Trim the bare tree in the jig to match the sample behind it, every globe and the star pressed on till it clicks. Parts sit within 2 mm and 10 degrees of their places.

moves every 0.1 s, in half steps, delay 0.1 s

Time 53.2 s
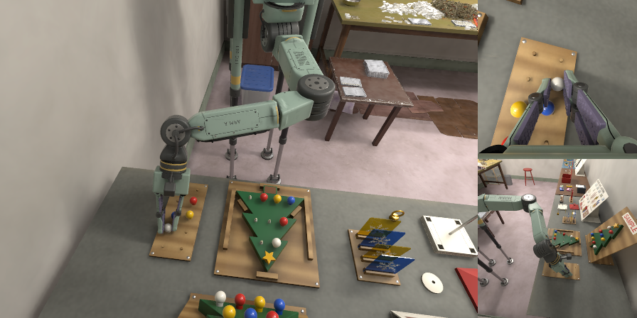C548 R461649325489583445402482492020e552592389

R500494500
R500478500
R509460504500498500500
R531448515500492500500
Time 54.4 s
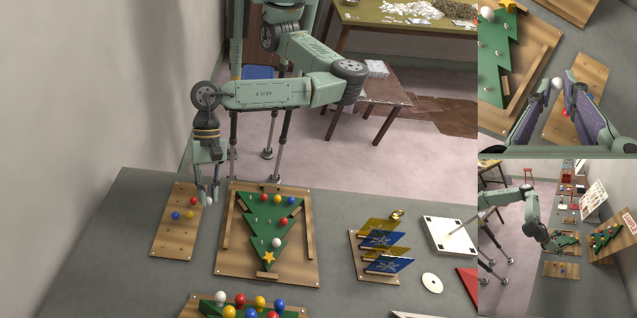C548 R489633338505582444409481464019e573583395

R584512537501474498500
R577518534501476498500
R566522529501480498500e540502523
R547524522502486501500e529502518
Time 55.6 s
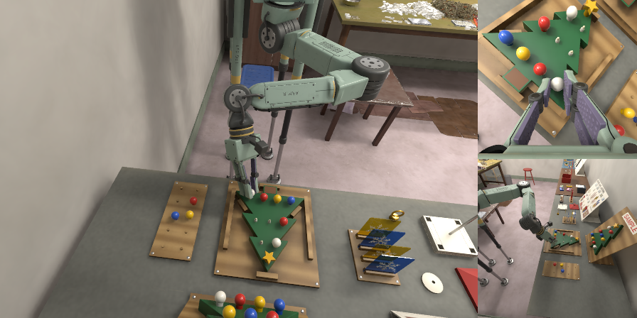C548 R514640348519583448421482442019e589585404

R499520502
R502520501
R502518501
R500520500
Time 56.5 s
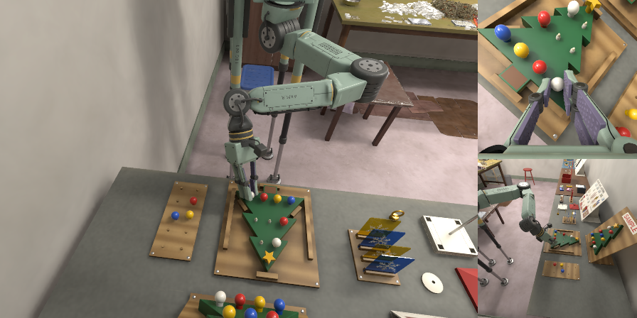C548 R514643348519582447421481442019e589587404

hold
hold
R500500500500500500500
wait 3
R500500500500500500510
R500500500500500500508
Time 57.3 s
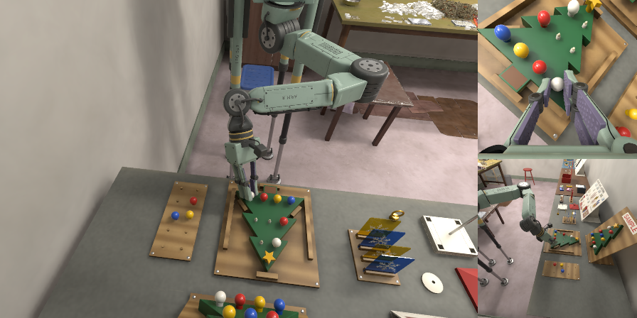C548 R514643348519583447421482442019e589587404

hold
hold
R500492500
R502474501
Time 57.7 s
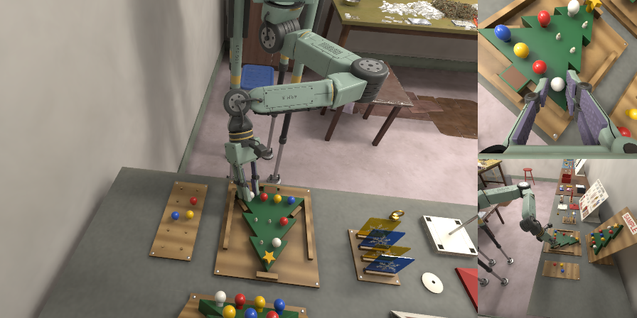C548 R514643348519583447421482442028e589587404

R489458500500504500500
R458456498500514500500
R426462496500524500500
R411476496500530500500
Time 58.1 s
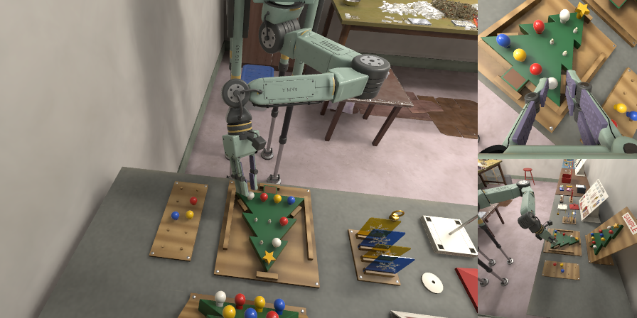C548 R510636348517583446418481446028e588583403

R407490495500534500500
R407504495500534500500
R409516495500534500500
R417528496500532500500
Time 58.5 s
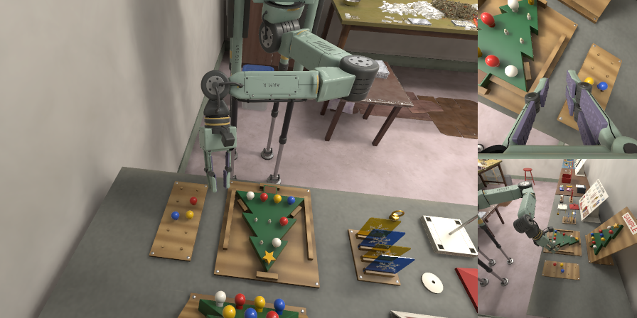C548 R490633347504583444407482467028e577582397

R431534495499528502500
R454534496499518502500
R477526499
R491512501
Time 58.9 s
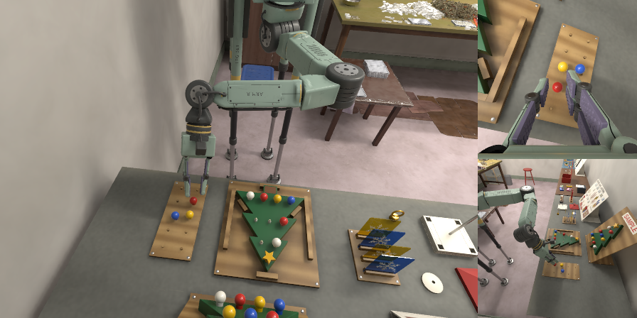C548 R476639346493583445403482485028e569586393

R499504502499502502500
hold
hold
R501500498
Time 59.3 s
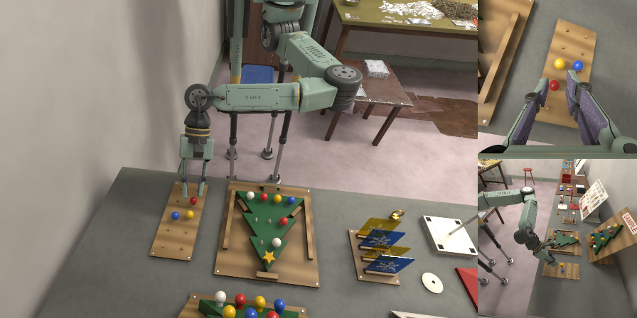C548 R475641347492583444403481486028e569587393

hold
R501510498
R501522498
R498528499
R498528499
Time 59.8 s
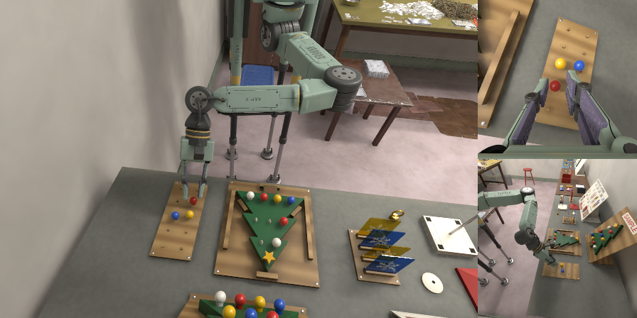C548 R475643346492583444403481486028e569588393

R500524500
R502518501
R502510501
hold
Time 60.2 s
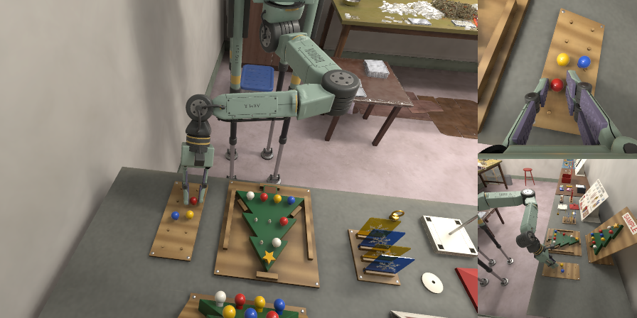C548 R475648346492583444403481486028e569591393

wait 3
R498502499
R498504499
hold
hold
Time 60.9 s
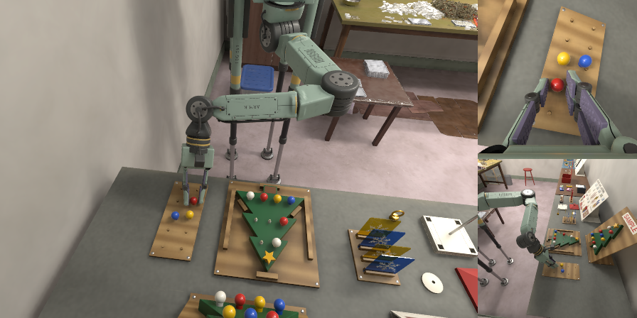C548 R474649346492583444403481486028e569591393

hold
R500500500500500500472
hold
hold
hold
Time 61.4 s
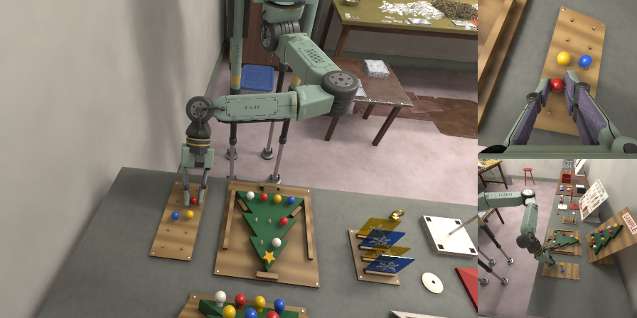C548 R474649346492583444403481486021e569591393

hold
hold
R500492500
R500474500
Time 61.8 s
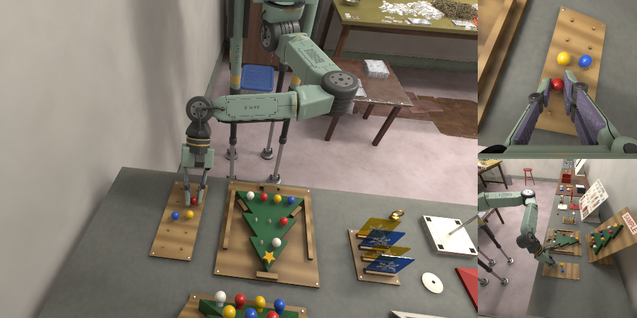C548 R474649346492583444403481486019e569591393

R511454494500496500500
R538444476501486498500
R560444460503478499500
R574456450502472501500
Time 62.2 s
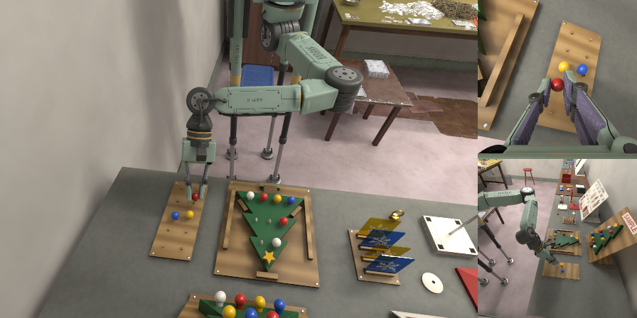C548 R478640344495583444403482482019e570587394

R580468446500470500500
R585480444498470499500
R589490441498468499500
R586500442500470500500
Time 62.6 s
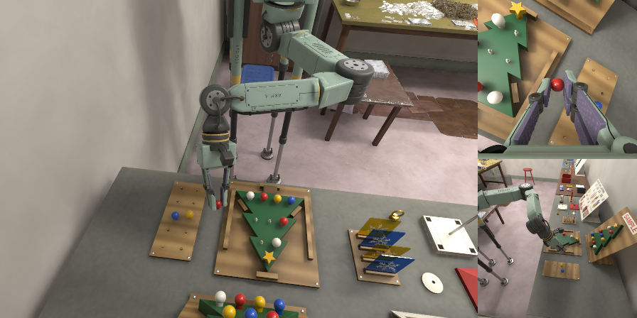C548 R495633333506583445409482462019e576583397

R584508443501470498500
R580516446499472497500
R571522453498474499500
R550524468500484500500
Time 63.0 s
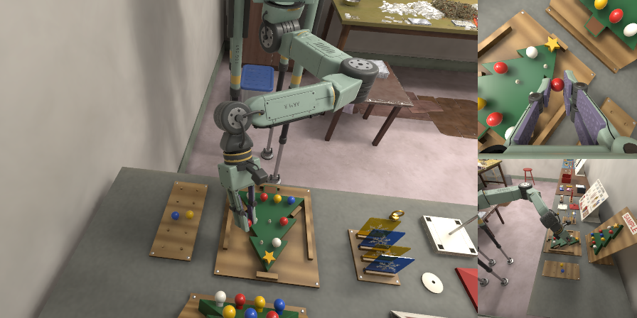C548 R513634320519583448420482443019e579584398

R527518481500492500500
R512510492
hold
hold
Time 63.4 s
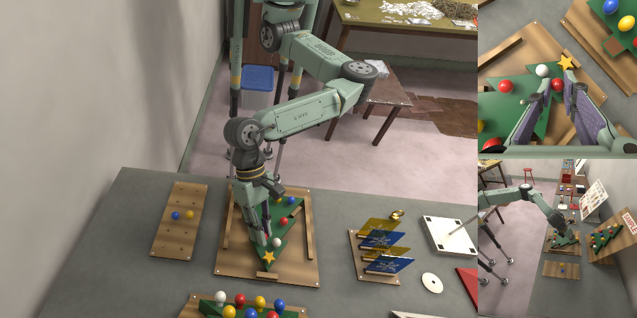C548 R520638315523583450425482436019e580586398

hold
R498508499
R499516497
R501520498
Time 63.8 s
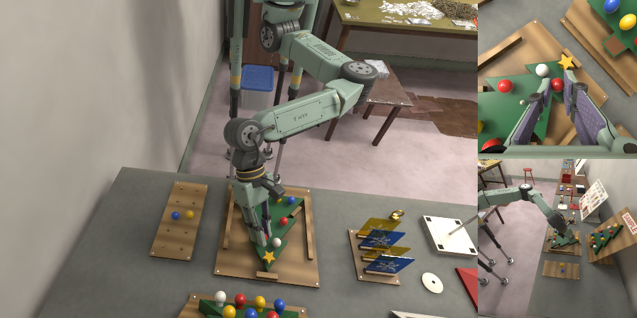C548 R520639315523583450425482436019e580586398

R500520500
R499520502
R500520500
R500518500
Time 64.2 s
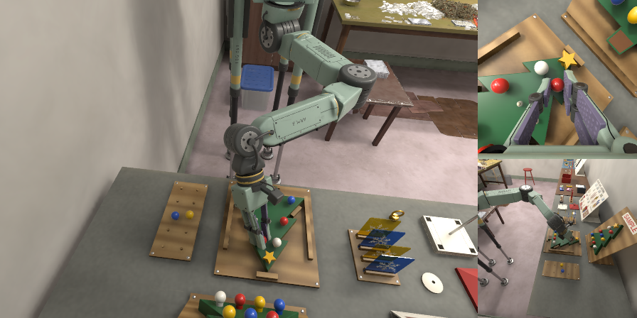C548 R520643315523583449425482436019e580588398

R500520500
hold
hold
R500510500
R500504500
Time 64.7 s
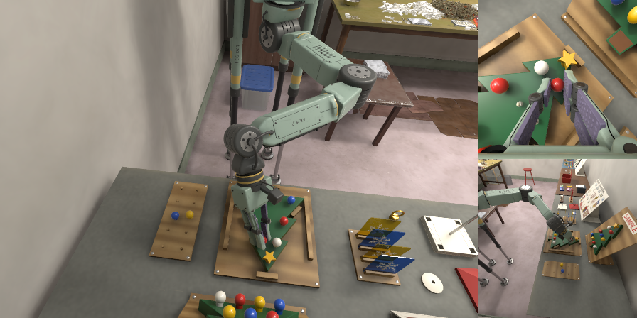C548 R520643315523582448425481437019e580589398

R500502500
hold
hold
R500502500500500500510
R500502500500500500509
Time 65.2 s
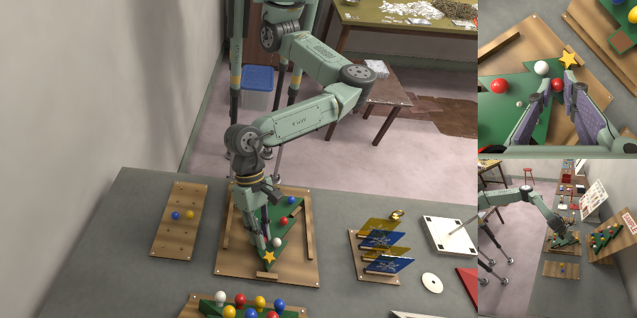C548 R520643315523583449425482436019e580589398

hold
hold
hold
hold
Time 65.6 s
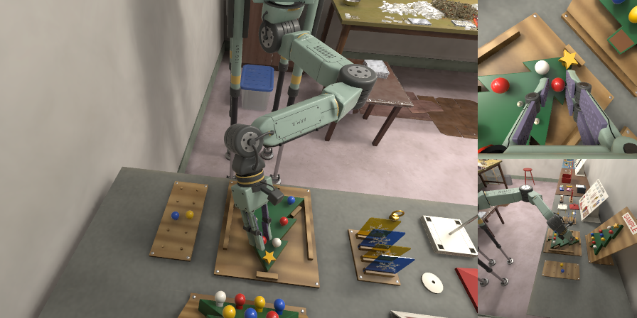C548 R520643315523583449425482436028e580589398

R500492500
R500474500
R483460506502500501500
R453460515503500503500
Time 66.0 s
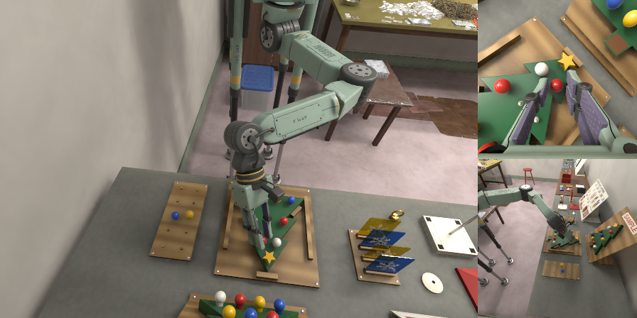C548 R520640315523583449425482436028e580587398

R426466522502498505500
R416476526504496506500
R411486528504498506500
R411494528504498506500
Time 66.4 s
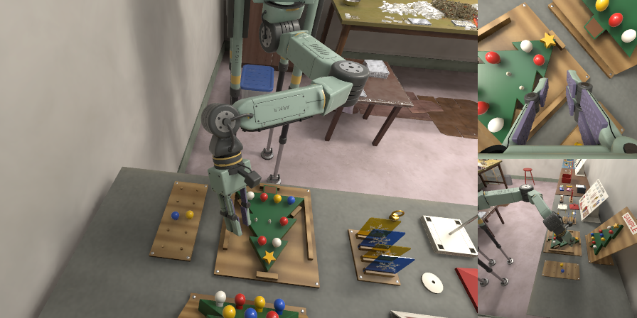C548 R504633320520585452427481435028e572584395

R406498529503498508500
R406502529503496508500
R408508529506496507500
R410514530506498507500
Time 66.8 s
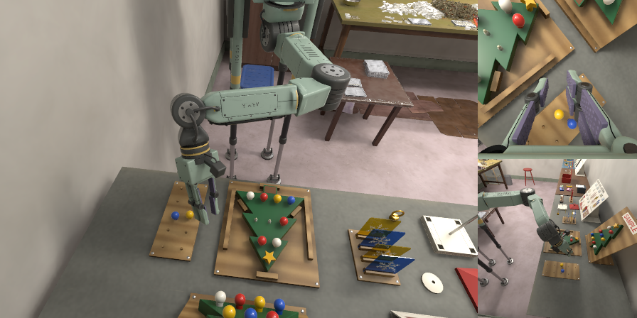C548 R485633327517587455429479433028e559585390

R415522528503498508500
R423528525501498507500
R439528518502498505500
R458526513
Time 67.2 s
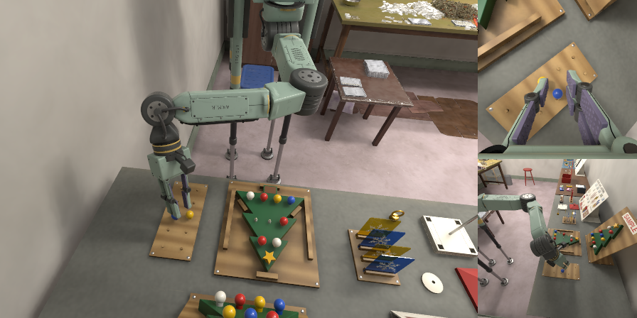C548 R467638333514589457431477431028e546587388

R478518506
R493508501
hold
hold
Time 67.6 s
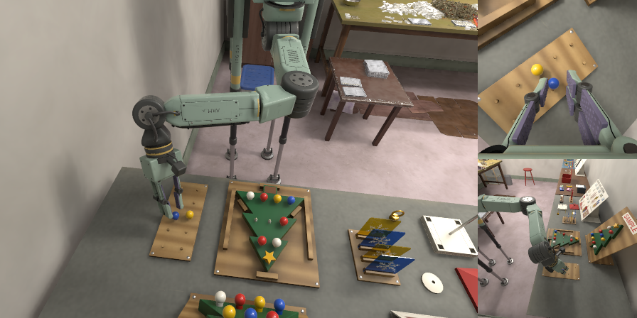C548 R463641334513590458432477430028e541590388

R499512502
R501524503
R501530503
R500526500
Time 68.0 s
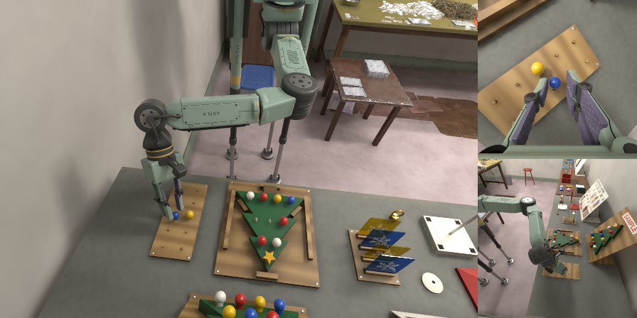C548 R463644334513590458432477430028e541591388

R500520500
R500514500
R500508500
hold
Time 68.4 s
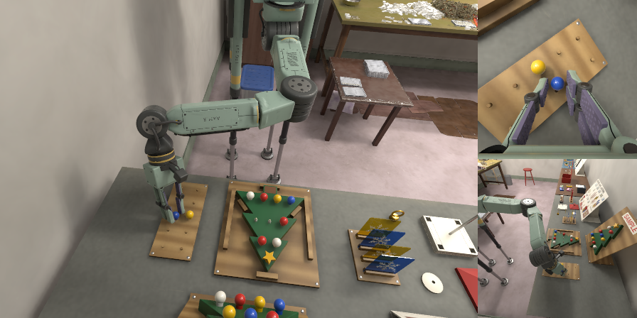C548 R463648334513590458432477431028e541593388

hold
R500500500502500501472
hold
hold
hold
